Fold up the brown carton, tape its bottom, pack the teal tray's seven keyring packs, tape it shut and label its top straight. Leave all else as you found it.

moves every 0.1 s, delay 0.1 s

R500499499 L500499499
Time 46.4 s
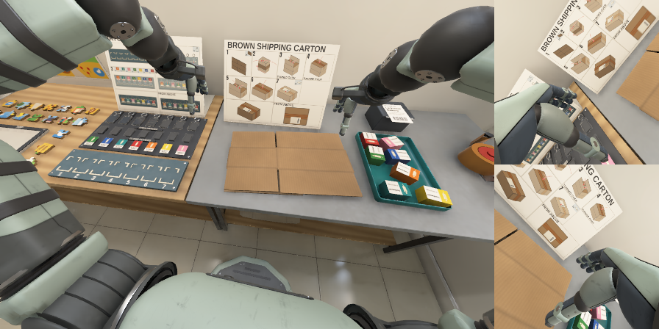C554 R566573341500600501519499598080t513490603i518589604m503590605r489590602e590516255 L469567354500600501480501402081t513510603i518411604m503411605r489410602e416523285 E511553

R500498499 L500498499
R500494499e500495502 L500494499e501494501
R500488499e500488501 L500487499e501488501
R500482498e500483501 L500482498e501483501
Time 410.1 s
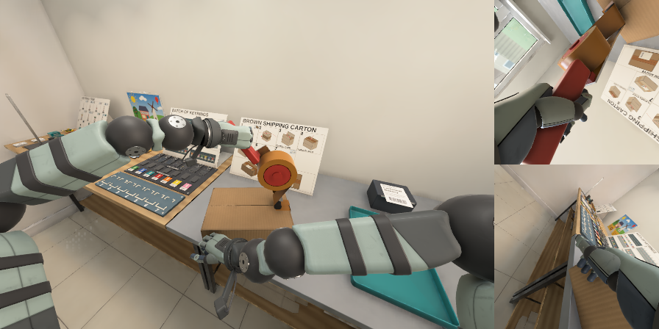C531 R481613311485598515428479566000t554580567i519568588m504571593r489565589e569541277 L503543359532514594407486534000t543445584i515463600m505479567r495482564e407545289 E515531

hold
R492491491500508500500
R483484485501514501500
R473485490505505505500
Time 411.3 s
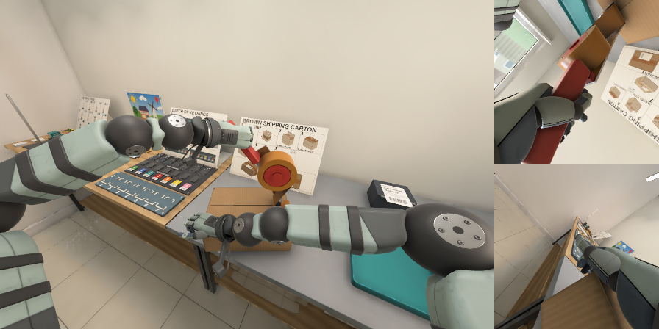C531 R469610326468593519420463547000t554580567i519568588m504571593r489566589e567550282 L503543359533515593407486535000t543445584i515463600m505479567r495482564e407544289 E515531

R505507499 L489508500500498501500
R503504499 L483508501499498500500
R502502499r500498499 L480508501499498500500
L480509501499498500500
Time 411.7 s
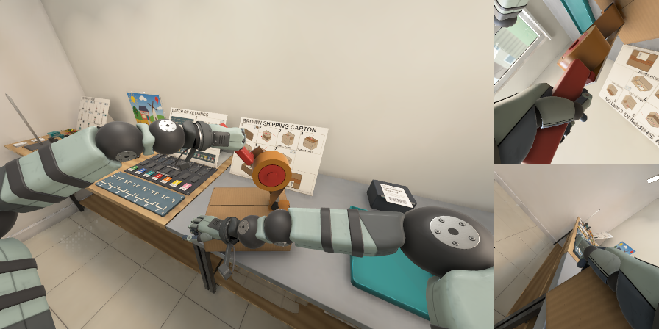C531 R471613327468593520420462546000t554580567i519568588m504571593r489568589e569553283 L497544360531515594406491532000t543445584i515463600m505479567r495482564e403548288 E515531

Rr500497499 L479509501499497500500
L478509501499498500500
Rr500496500 L478508500499499500500
L478508500500500500500
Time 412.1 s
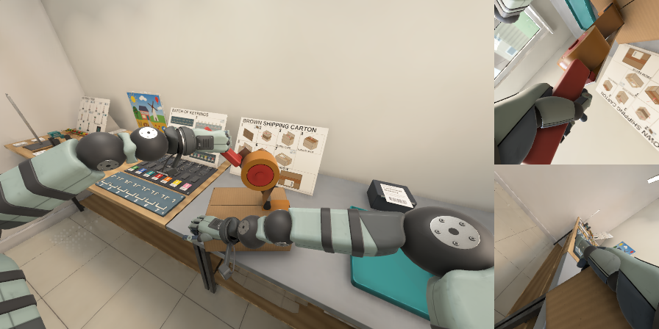C531 R471613327468593520420463546000t554580567i519568588m504571593r489568589e569553283 L487546360529515595404497529000t543445584i515463600m505479567r495482564e397554284 E515531

L477508500500501500500
Rr500496499 L477508500500500501500
L477509500500500501500
Rr500496499 L476509499500500500500
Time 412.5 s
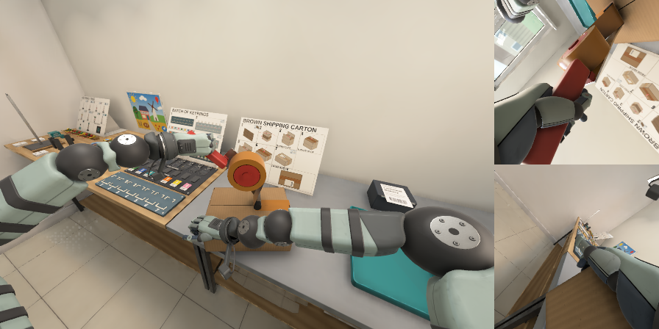C531 R471612327468593520420462546000t554580567i519568588m504571593r489567589e569553283 L475548360530513595405503530000t543445584i515463600m505479567r495482564e389564279 E515531

Rr500495499 L475510500500500499500
L475511500500500499500
L476511500500500500500
L476511500500501500500
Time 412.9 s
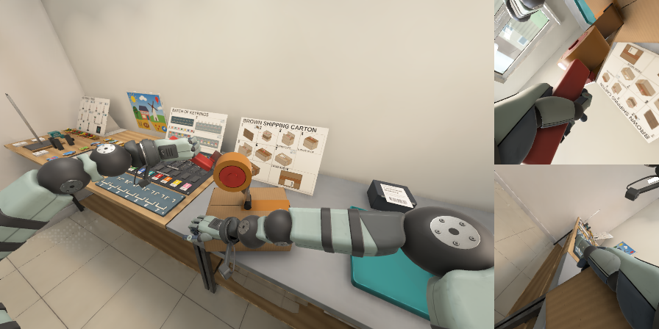C531 R471612327468593520420463546000t554580567i519568588m504571593r489566589e569553283 L464551360530510595405510529000t543445583i515463600m505479567r495482564e385573273 E515531

L475511500500501499500
L475511500500500499500
L477510500500500500500
Rr500495499 L487507500
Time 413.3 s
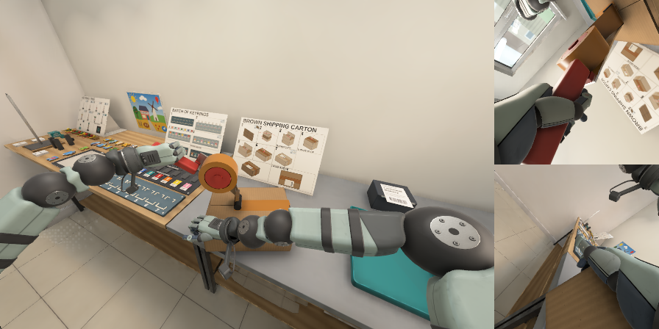C531 R471612327468593520420463546000t554580567i519568588m504571593r489566589e569553283 L454554360531508595406517530000t543445583i515463600m505479567r495482564e383580269 E515531

L497504500
hold
hold
L493506500500500503500
L483509500500500501500
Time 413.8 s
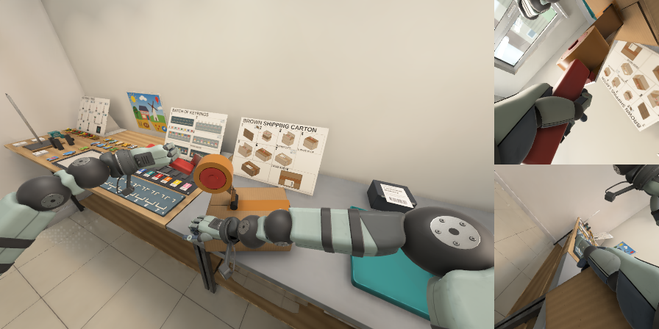C531 R471612327468593520420462546000t554580567i519568588m504571593r489566589e569553283 L451555360532508595406518530000t543445583i515463600m505479567r495482564e382582268 E515531

R502501499499501500500 L479510500500500500500
L480510501500500501500
L481510501499500501500
L480510500499500500500
